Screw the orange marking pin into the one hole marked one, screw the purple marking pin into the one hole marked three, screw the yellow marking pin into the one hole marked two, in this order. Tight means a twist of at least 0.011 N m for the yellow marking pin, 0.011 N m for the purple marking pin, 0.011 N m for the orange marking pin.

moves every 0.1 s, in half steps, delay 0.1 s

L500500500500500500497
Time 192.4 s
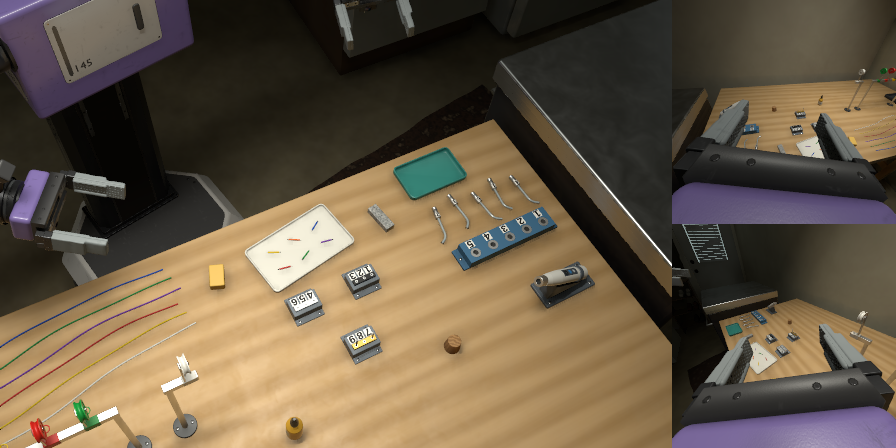C559 R432723385599515493495488401094e298727410 L530713471524519405403513478094e487745589

L497506494504504498500
L495518485508510497495
L489534471517518494500
L485548457524528492494
L481558447528534490500
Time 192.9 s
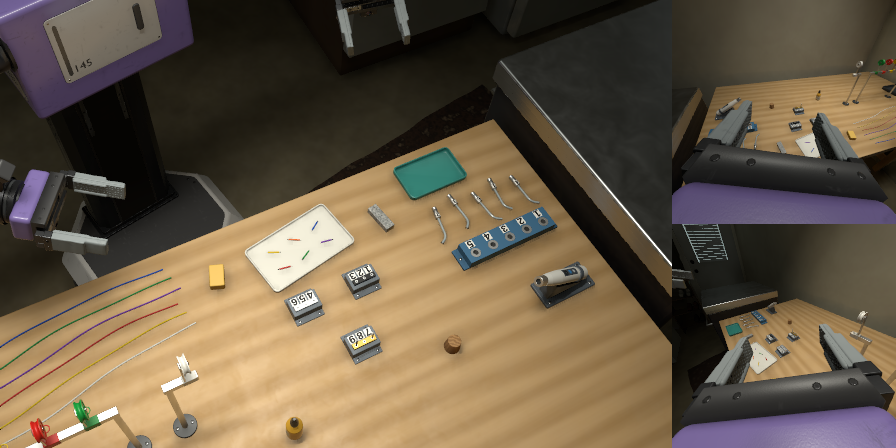C559 R432723385599515493495488401094e298727410 L529716469519524405402516485080e488743589

L481562444531538490495
L478564444529540489500
L479562446529542489495
L478562447528542490500
L478562447526544489495
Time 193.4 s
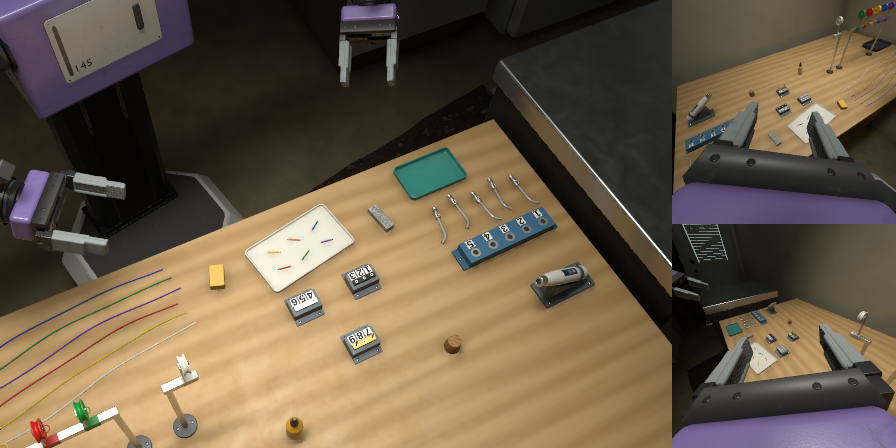C559 R432723385599515493495488401094e298727410 L525728457496542409404523515070e500732584

L478562447525544490500
L479562448525544490494
L479562448524544492500
L479562448522546493495
L479562448520546494500
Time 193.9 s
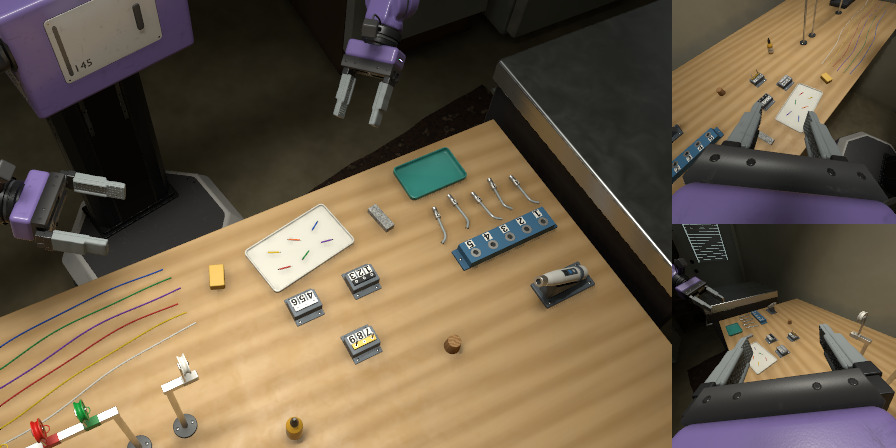C559 R432723385599515493495488401094e298727410 L521742446471559425417523550054e513711568

L479564448518548495495
L479562448517548496500
L478562450517548496495
L477562451515548498500
L477564451514550499496
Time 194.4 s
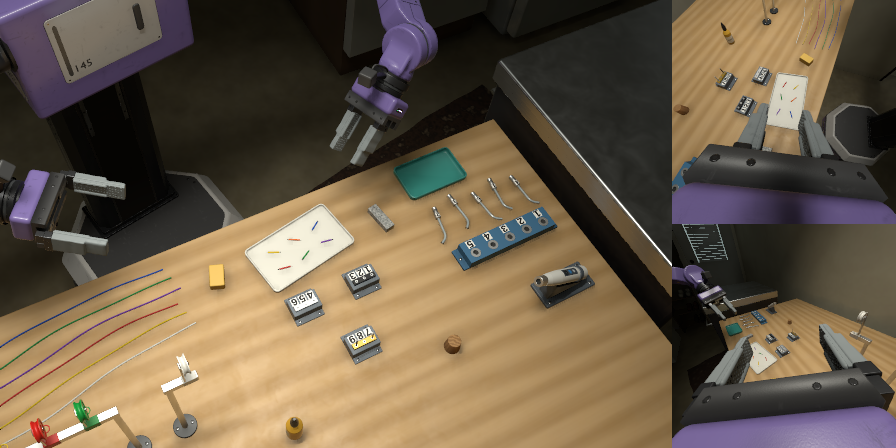C559 R432723384599515493495488401094e298727410 L517753437453568443436518575044e518701549

L475564453514550502500
L474566454513550504495
L473568456513550504500
L471570457512550505497
L469576460510548507500
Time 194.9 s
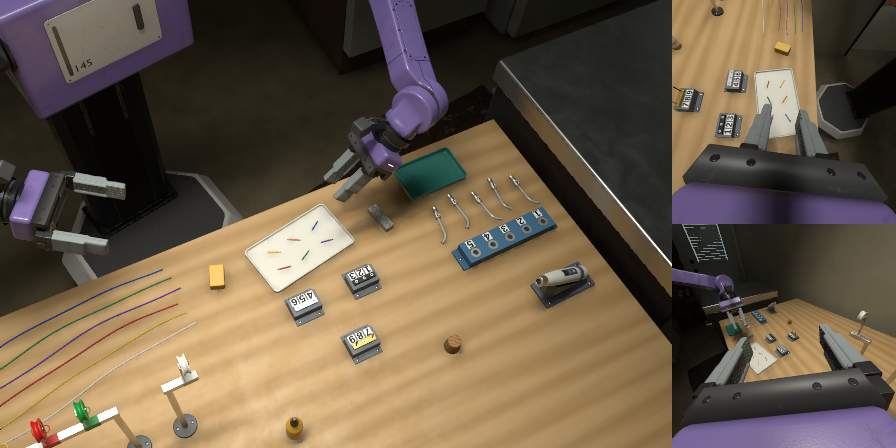C559 R432723384599515493495488401094e298727410 L513766428436571470465509593032e520702523

L464582462509548508500
L463578469509544508500
L466570475507538507500
L474552481505528507500
L481538488503520506500
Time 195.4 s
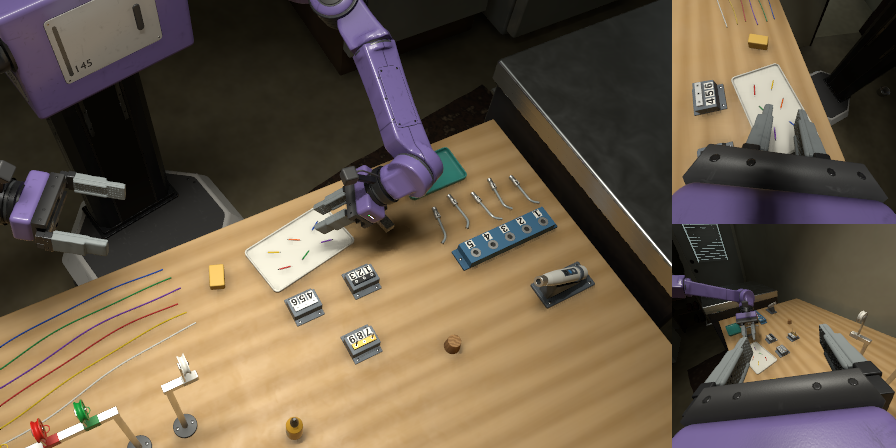C559 R432723384599515493495488401094e298727410 L506781421427568496495501600032e512714497

L488522492
L493512496501506501500
hold
hold
hold
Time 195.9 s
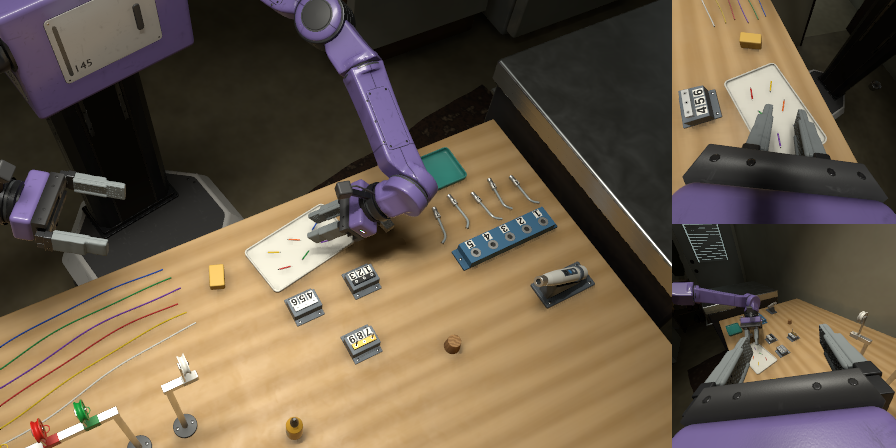C559 R432723384599515493495488401094e298727410 L504785420426567502502500600032e507721489

L500502500500500500481
L493508502
L482514502
L465528503
L455540502499502499500
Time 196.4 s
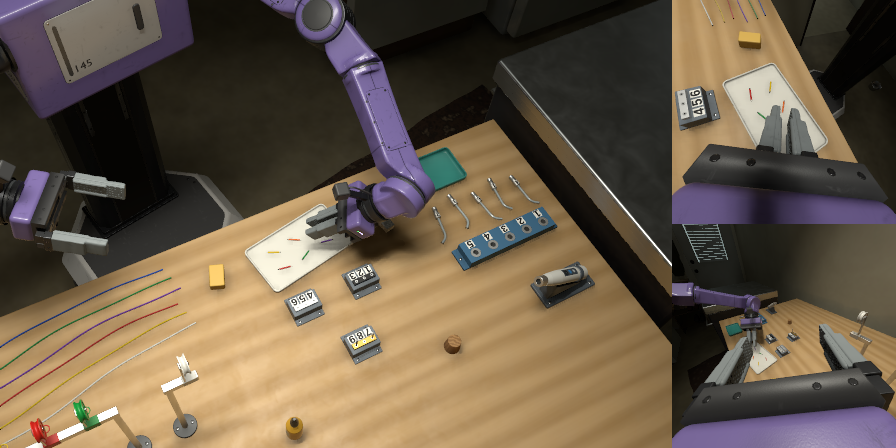C559 R432723384599515493495488401094e298727410 L503786420426567502502500600013e507721489

L458542502
L466536501
L480526501
L487518502
L494512500
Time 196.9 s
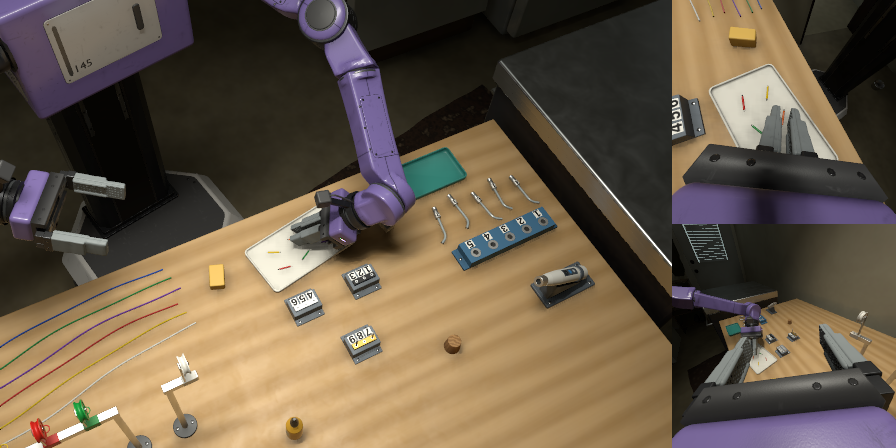C559 R432723384599515493495488401094e298727410 L496793420426567502503500600013e508722491

L497508500
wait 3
L499504501
hold
L500506500
hold
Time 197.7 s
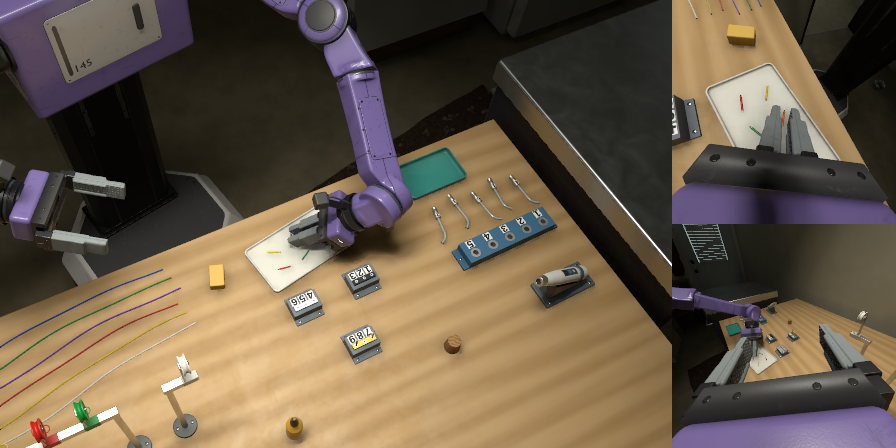C559 R432723385599515493495488401094e298727410 L495794420426567502503500600013e508723491

hold
hold
hold
L499506501500500500487
hold
hold
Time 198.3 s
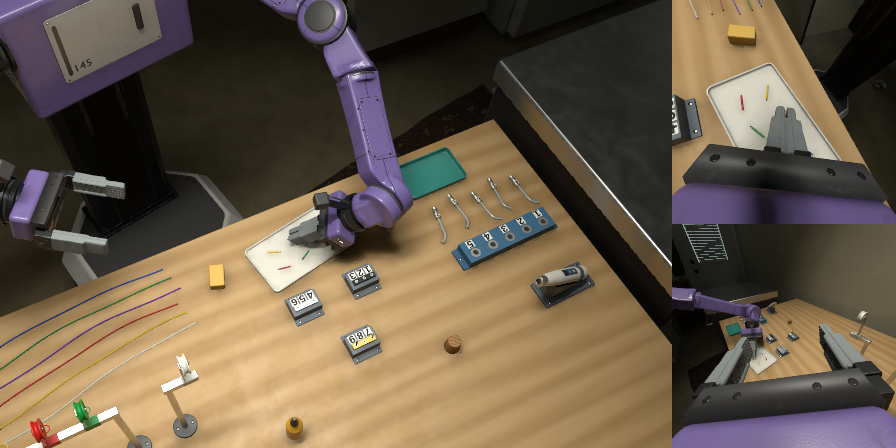C559 R432723385599515493495488401094e298727410 L495794420426567502503501600002e508723490

hold
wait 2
L504484498494502495500
L510462495485504489500
L518440489475506483500
L522430488468510476500e526430543
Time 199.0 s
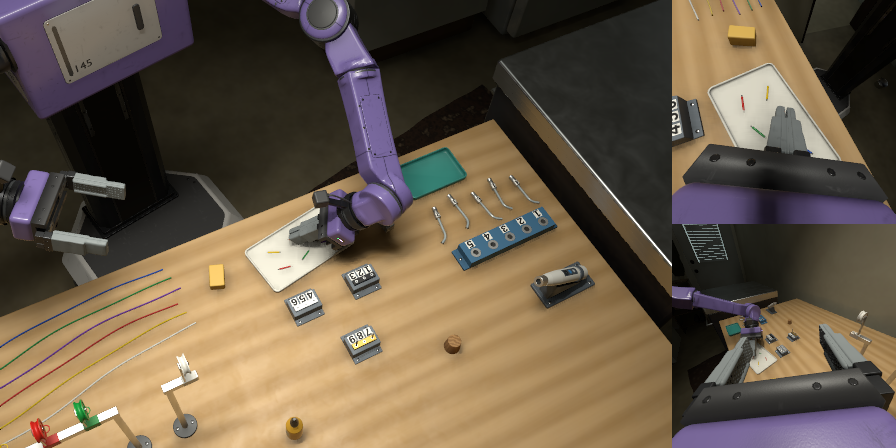C559 R432723384599515493495488401094e298727410 L496793420427569500503503600002e509721492

L526438486463512472500e523434546
L529454486462512470500e520444546
L532470486460514469500
L532478486462514468500
L532484486463514466500
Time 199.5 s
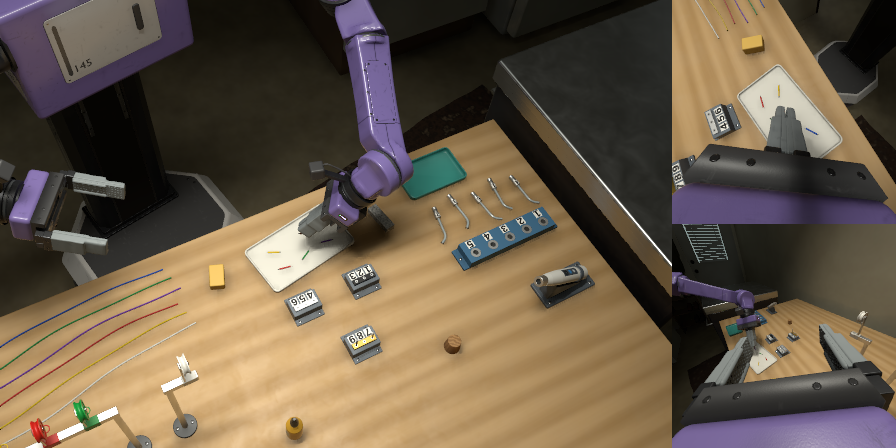C559 R432723385599515493495488401094e298727410 L501782417440579488513525596002e514710500

L532488486465516465500
L532490486466516463500
L532492486469516463500
L532492486470516462500
L533494487471516460500
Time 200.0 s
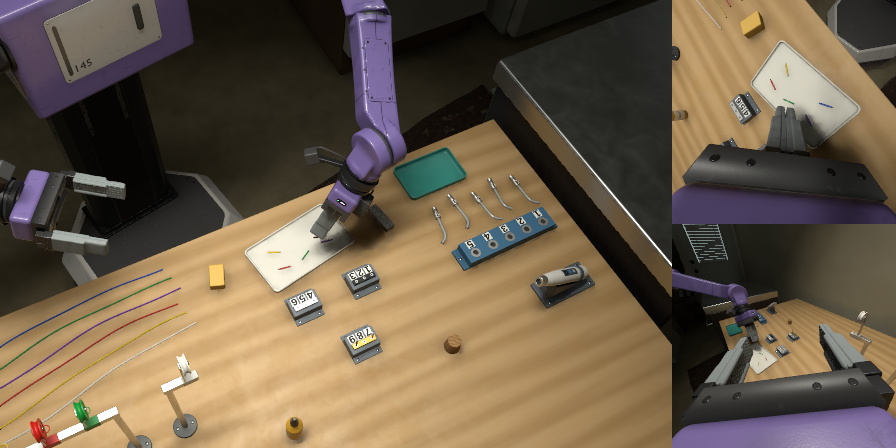C559 R432723385599515493495488401094e298727410 L507780415459587473532542585002e516705508

L535494486473518459500
L533496487474518457500
L535496486477518457500
L533496487478518456500
L535496486478518456500e495470509
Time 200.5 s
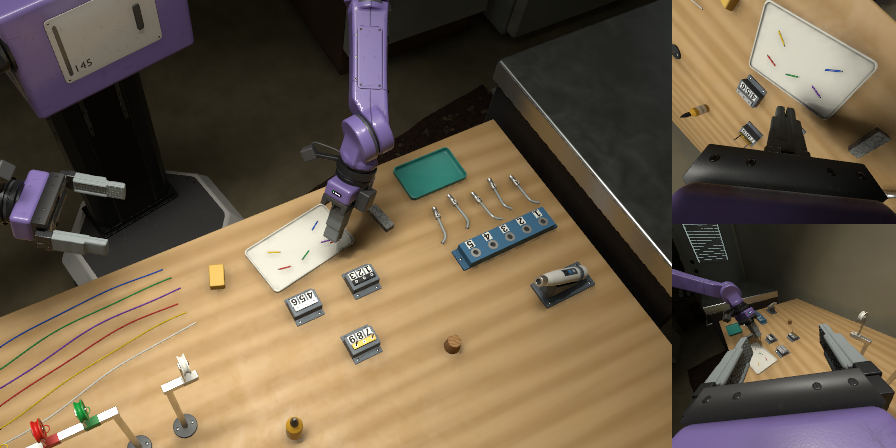C559 R432723385599515493495488401094e298727410 L514779412480590460553544572002e517701512

L533496487481518456500e492468503
L533496487482516454500
L533496487484516453500
L535496486485516454500
L533496484487516452500
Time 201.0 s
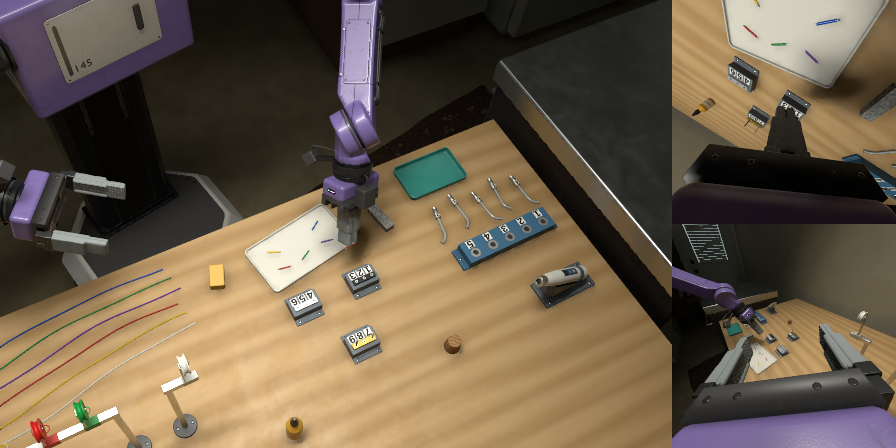C559 R432723385599515493495488401094e298727410 L521778409502587450573533560002e516695513

L535496483489516452500
L535498483491514451500
L532500480493512458500
L527504479494510465500
L520506478496506475500
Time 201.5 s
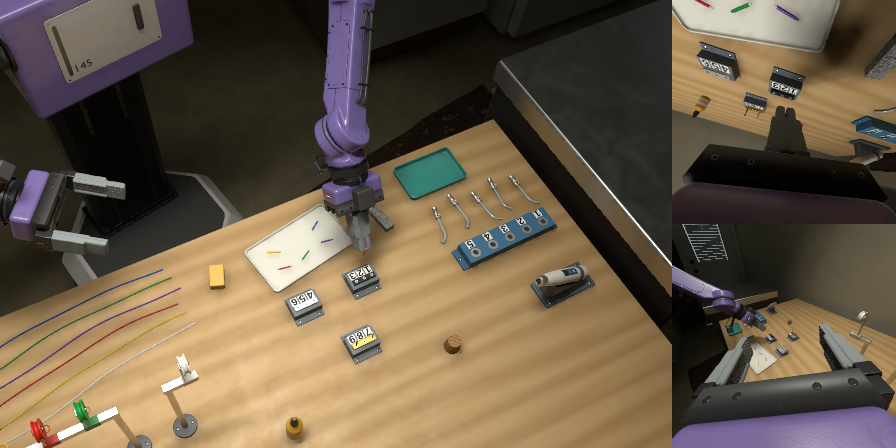C559 R432723384599515493495488401094e298727410 L528778406525578442587509549002e511689507

L515510481498504482500
L511508485
hold
hold
hold
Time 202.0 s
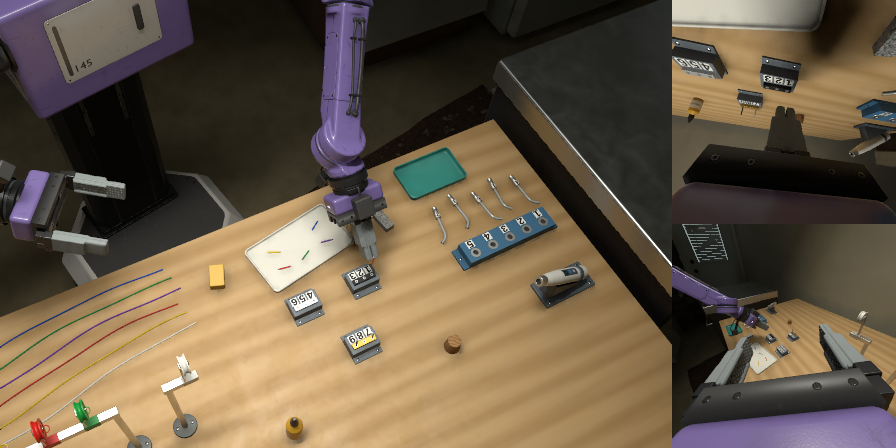C559 R432723384599515493495488401094e298727410 L531779403531574441588500547002e510690504

hold
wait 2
L501512499
L503524497
L503532497
L503530497
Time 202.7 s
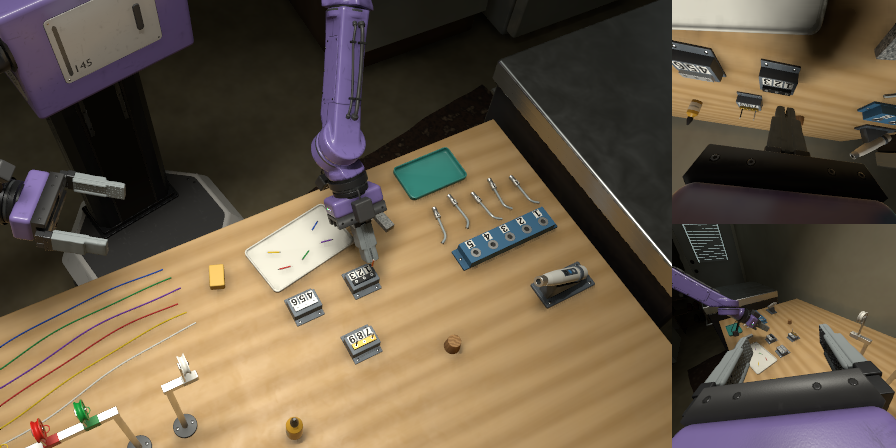C559 R432723385599515493495488401094e298727410 L531782402531574441588500547002e510691503

L501526499
L501518499
L500512500
L500508500
hold
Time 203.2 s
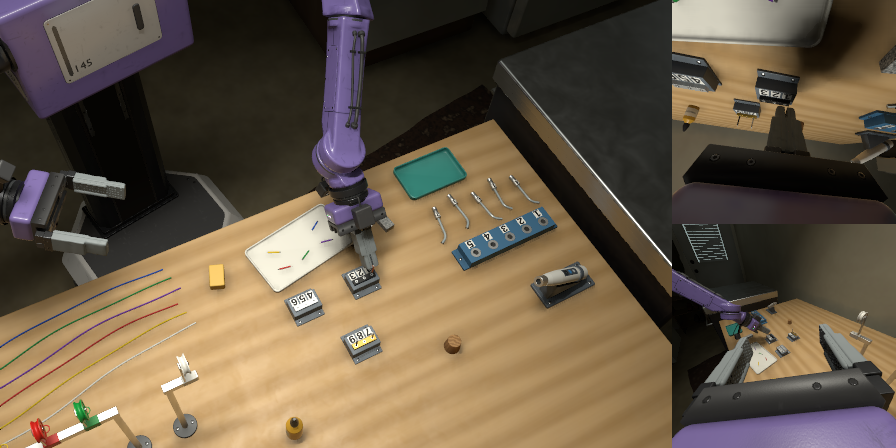C559 R432723384599515493495488401094e298727410 L531786402531574441588500547002e511695502

L500504500
L500504500
L500504500
L500504500
L500504500
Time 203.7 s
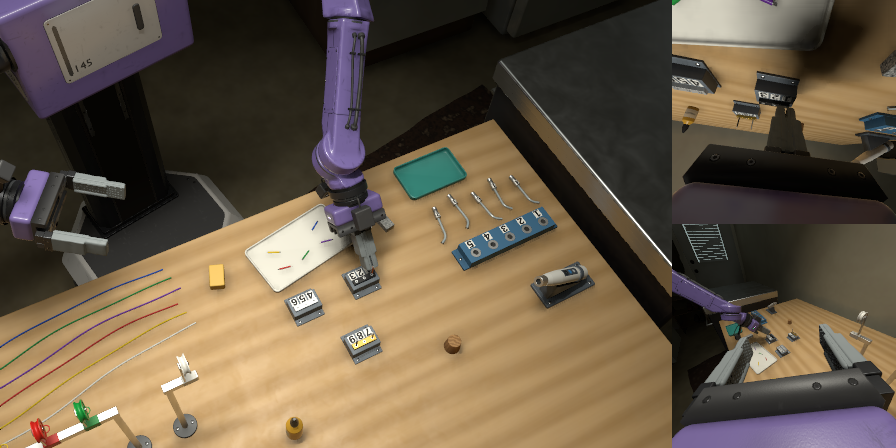C559 R432723384599515493495488401094e298727410 L531787402531574441588500547002e511695502

L500504500
L500506500
L500506500
L500506500
L500506500
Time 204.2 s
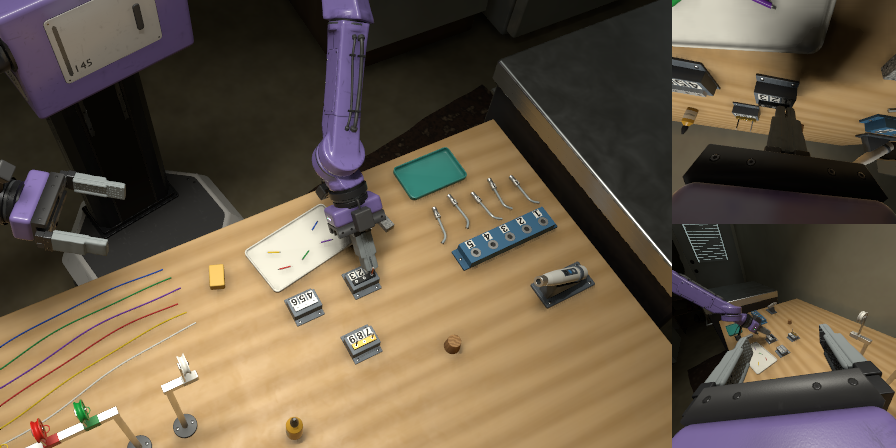C559 R432723384599515493495488401094e298727410 L531788402531574441588500547002e511696501

L500506500
hold
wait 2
L500506500
L500508500
hold
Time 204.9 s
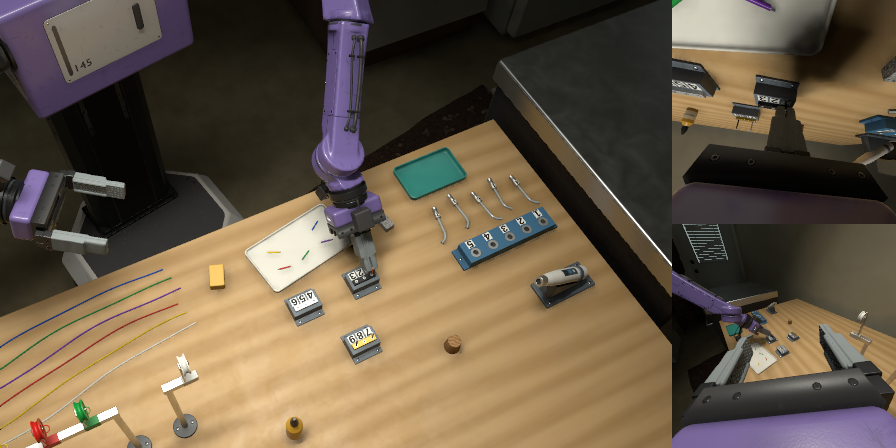C559 R432723385599515493495488401094e298727410 L531788402532574440588500547002e511697501

hold
L500502500
L500496500
L500494500
hold
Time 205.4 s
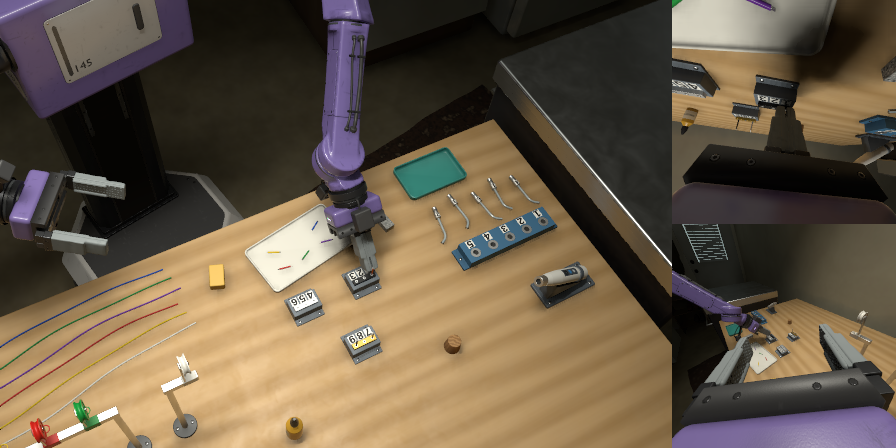C559 R432723384599515493495488401094e298727410 L531788402531574441588500547002e511697501

hold
hold
L500494500499500499510
L500494500499500499508
hold
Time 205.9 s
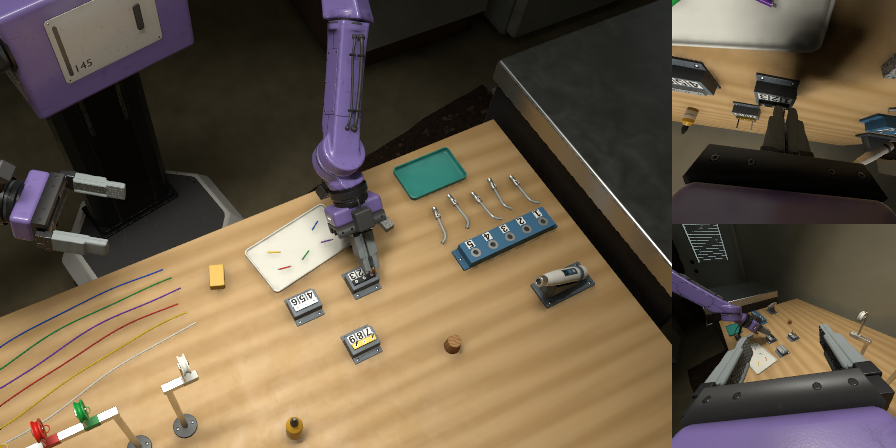C559 R432723385599515493495488401094e298727410 L531787402531574441588500547011e511696501

hold
L500498500
L500482500501500501500
L500464500502496504500e495476506
L503454497506490511500e489470500
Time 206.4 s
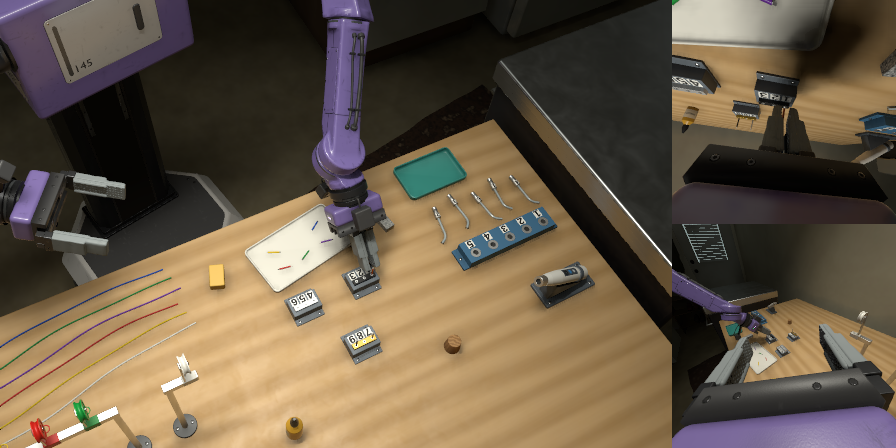C559 R432723384599515493495488401094e298727410 L532786402531574441588500547009e511695501

L504456493508484518500e487474496
L504466490508484521500e488484492
L501478490505480521528
L501488493500456535500
L501496496494426554500
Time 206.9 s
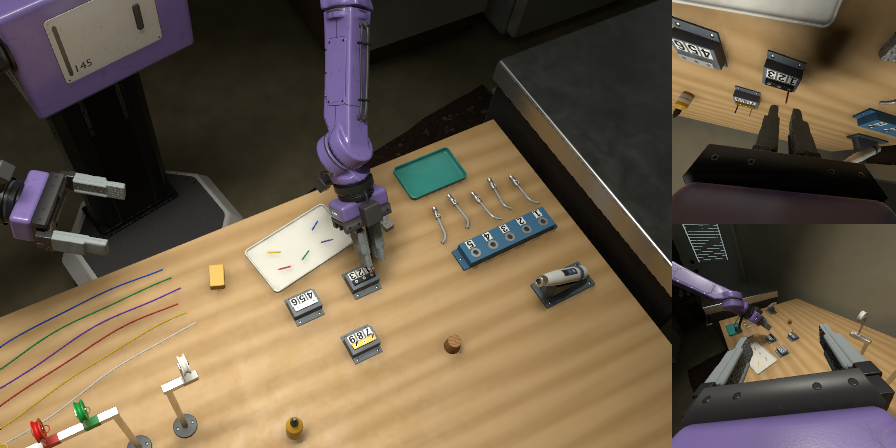C559 R432723384599515493495488401094e298727410 L532779401528580447582508556033e509691501

L500500500489400568500
L500504500487388573500
L500502500487380570500
L499504501489378568500
L499502501491374563500
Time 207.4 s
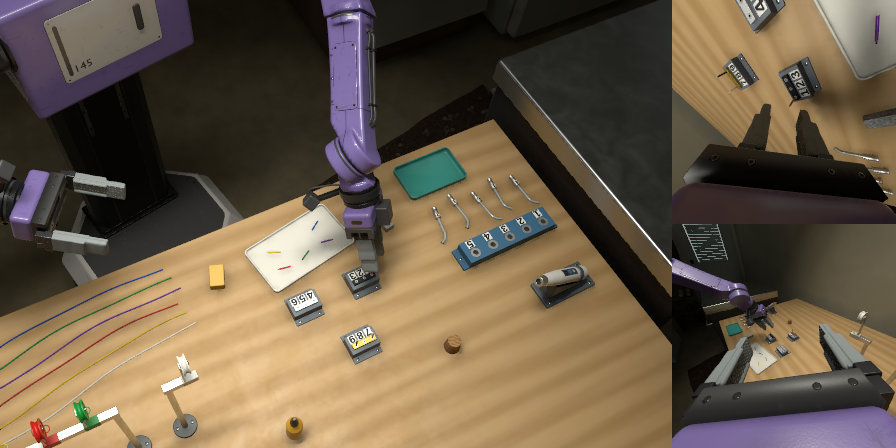C559 R432723384599515493495488401094e298727410 L532779400523588459517538591037e509695498

L499502501493372561500e485510470
L500502500495370555500
L500502500497370554500
L497502500499368548500
L499500501501366547500
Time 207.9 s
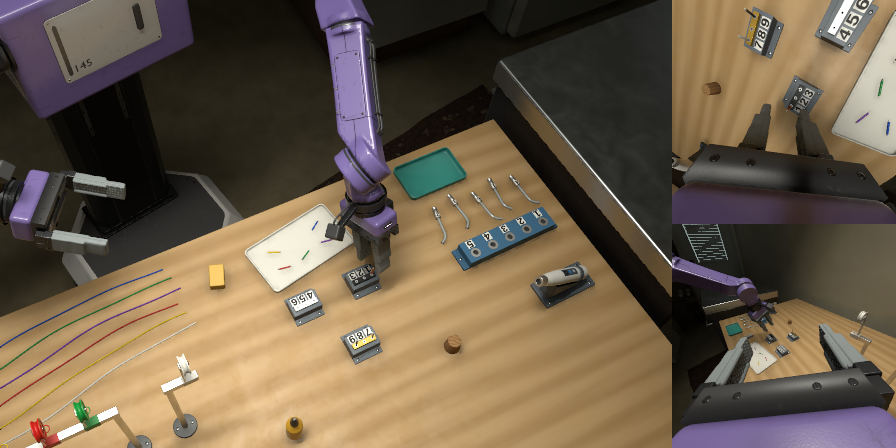C559 R432723384599515493495488401094e298727410 L532780400516595472428530563037e506697493

L499500501503364541500
L499502501504364537500
L499500499506364532500
L497502500508370529500
L499500499506404520500
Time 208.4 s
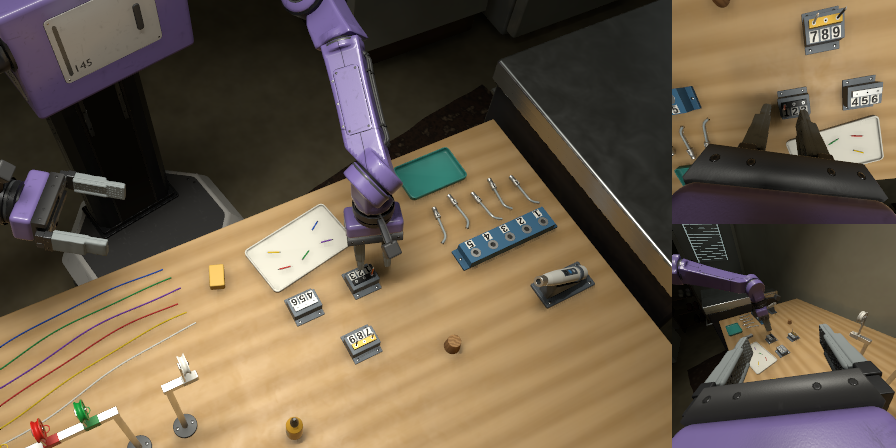C559 R432723384599515493495488401094e298727410 L532780401508599486403505478037e501701485

hold
hold
L500500503501492501500
hold
hold
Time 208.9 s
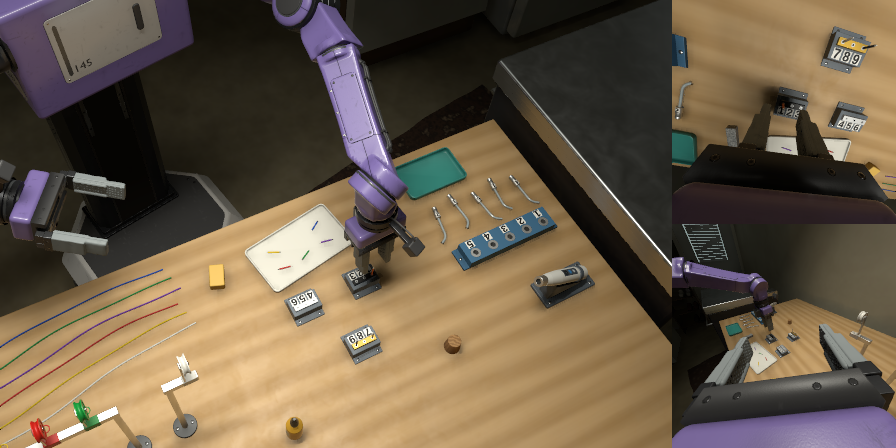C559 R432723385599515493495488401094e298727410 L532780401505599491415500447037e498705481

hold
L500508500500500500472
L500518503
L501530501
L504536498
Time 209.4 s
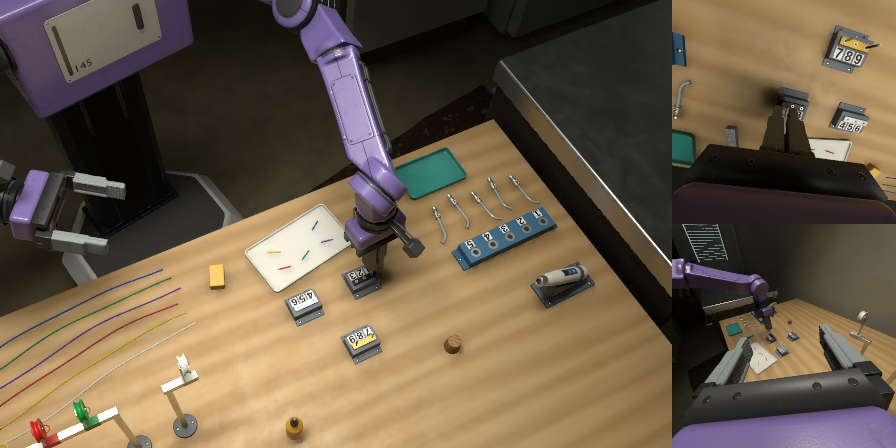C559 R432723384599515493495488401094e298727410 L532782401505599491415500447008e498706481

L504536496
L501530496
L501518499
hold
hold
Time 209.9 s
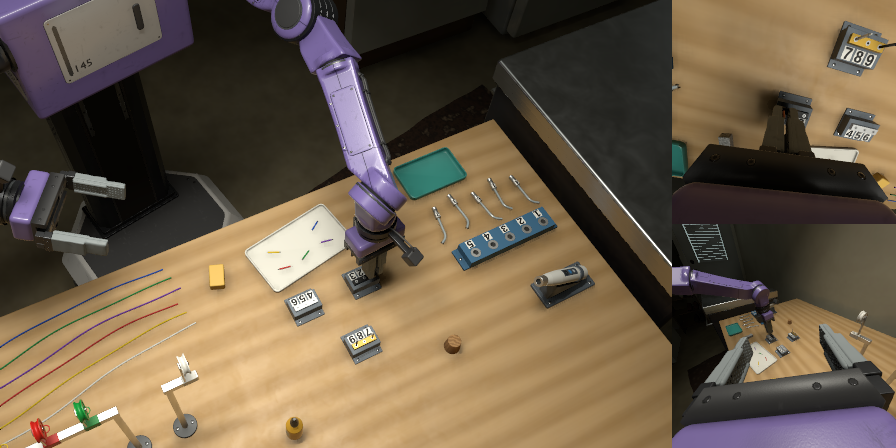C559 R432723384599515493495488401094e298727410 L532787400505599491415500447008e498710480

L500500500500500500492
L500500500
hold
hold
L500500500500508500500
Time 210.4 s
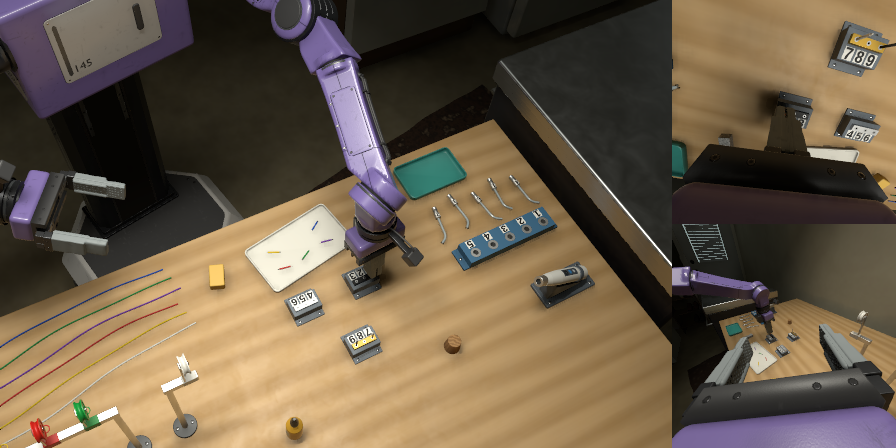C559 R432723384599515493495488401094e298727410 L532788400505599491415500447002e498711479

L500500500500540500500e499498501
L500500500500578500500
L500500500500608500500
L500500500500616500500
L500500500500588500500
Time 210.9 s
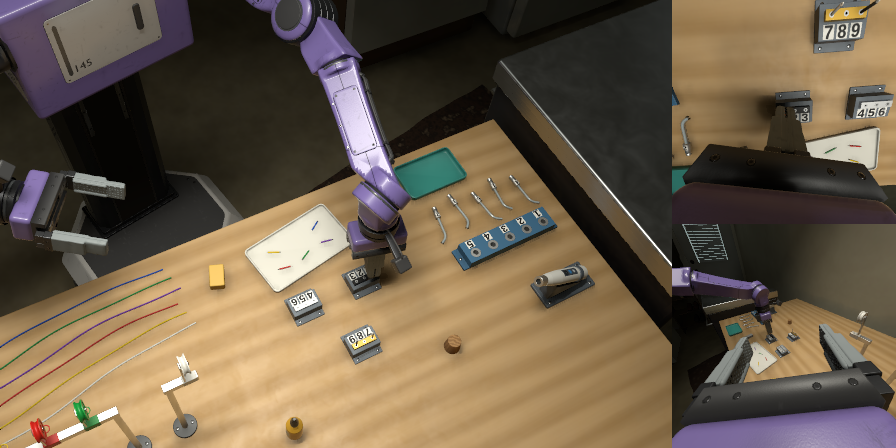C559 R432723384599515493495488401094e298727410 L532788400501600490401500485002e498711480

L500500500499552499500
hold
hold
hold
hold
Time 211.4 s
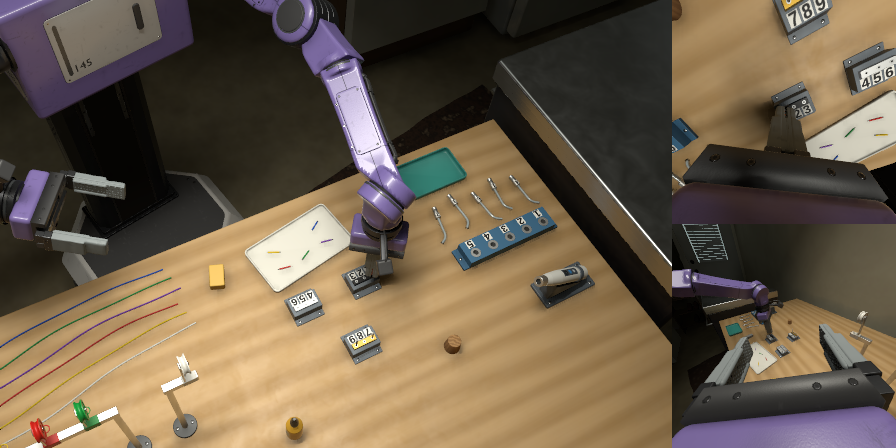C559 R432723385599515493495488401094e298727410 L532788400499599490401500516002e498713480

L500500500500458500510
L500500500500414500507
L500500500500380500500
L500500500499366501500
L500500500499360501500
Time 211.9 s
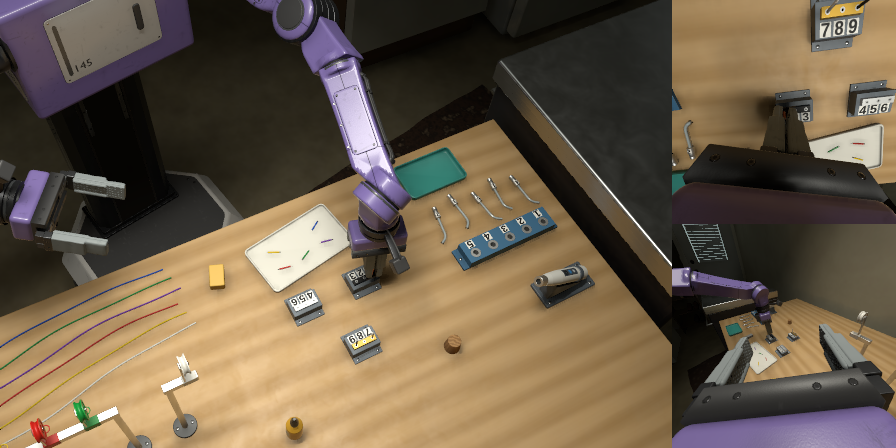C559 R432723384599515493495488401094e298727410 L532788400503599490404500473007e498711480

L501500501500358500500
L501498501500358500500e471502473
L500500500500374500500
L500498500499448499500
L499498499499534499493
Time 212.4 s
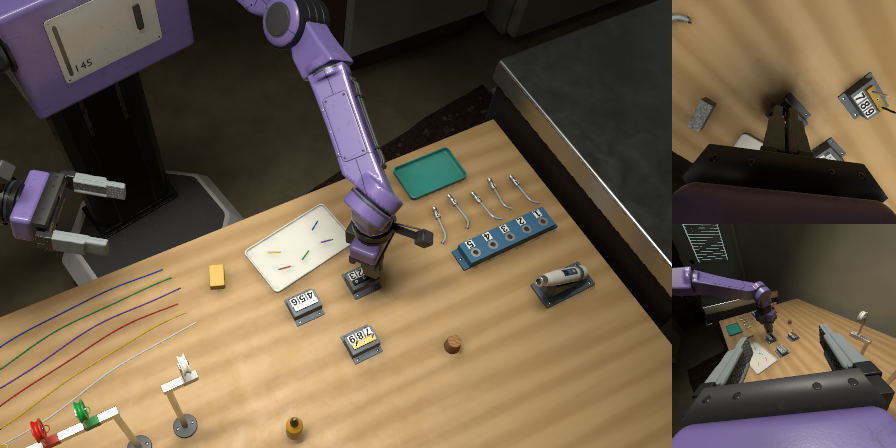C559 R432723384599515493495488401094e298727410 L533788400509600496463500407007e494711477

L500498500500602500500
L500498500500636500500
L500498500500646500500
L500498500500652497500
L500498500499652499500
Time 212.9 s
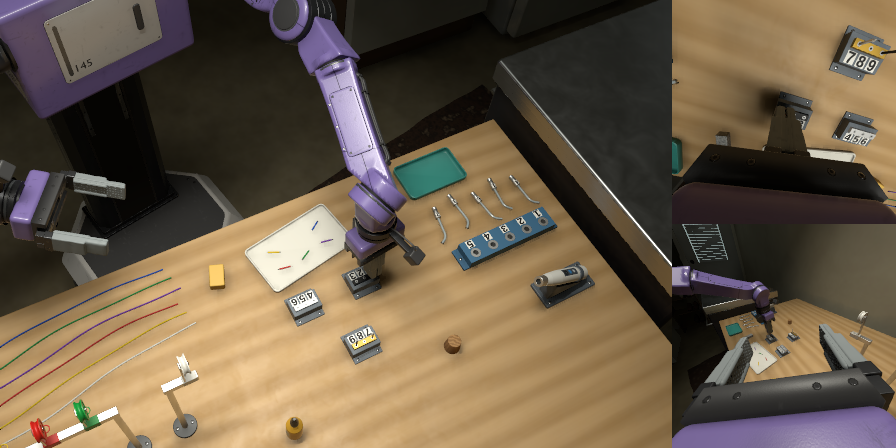C559 R432723384599515493495488401094e298727410 L532788400505599491413500451001e497710479

L500498500500636500500
L500498500500560500500
L500498500500472500510
L500498500499400499507
L500498500499366499500
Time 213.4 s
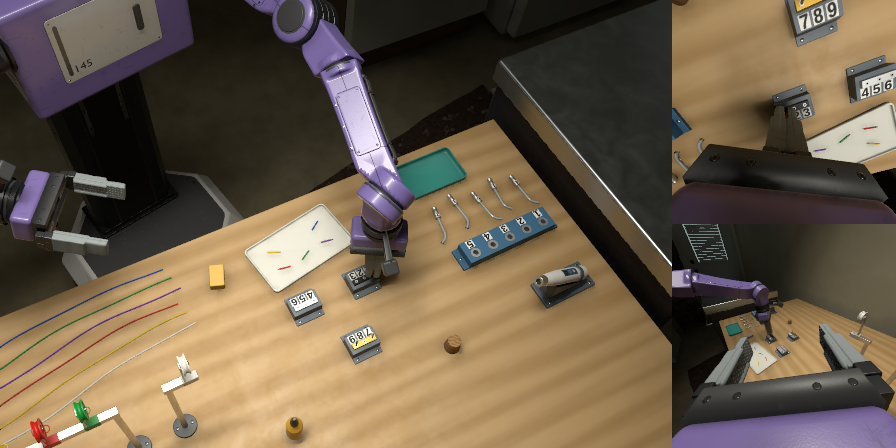C559 R432723384599515493495488401094e298727410 L532788400500599490400500497012e498713480

L501500501500354500500e485484489
L501502501500350500500
L501500501500348500500
L500500500500362500500
L499500501500440500500
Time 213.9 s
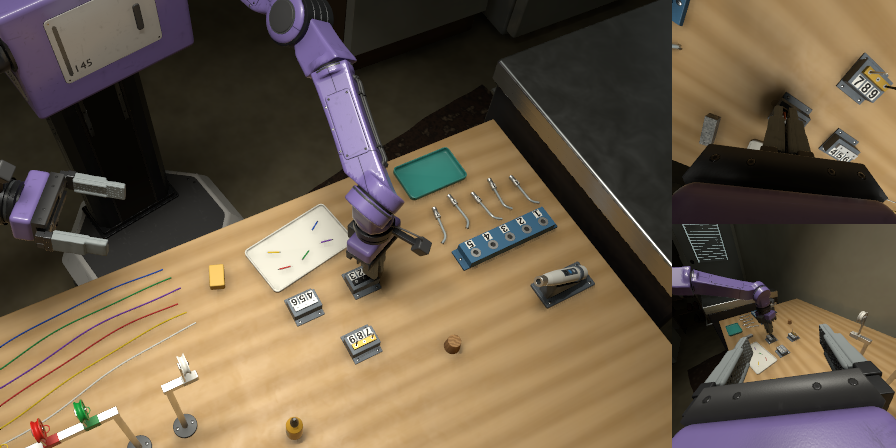C559 R432723384599515493495488401094e298727410 L533788400509599495447500415007e496710478

L499500501500528500493
L499500501500600500500
L500500500500634500500
L500500500500648500500
L499500501500652500500
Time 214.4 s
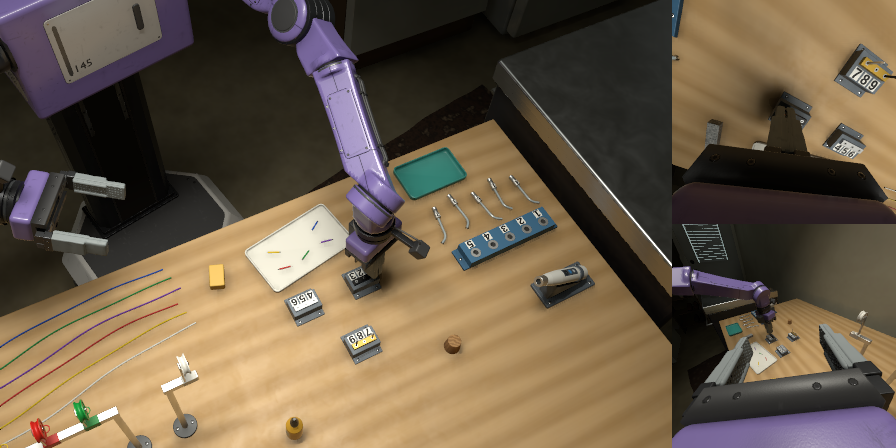C559 R432723384599515493495488401094e298727410 L532788400507599492425500434002e496710478

L499500501500652500500
L499500501499636499500
L499500501499560499500e498502496
L500500500500472500510
L501500501500402500507
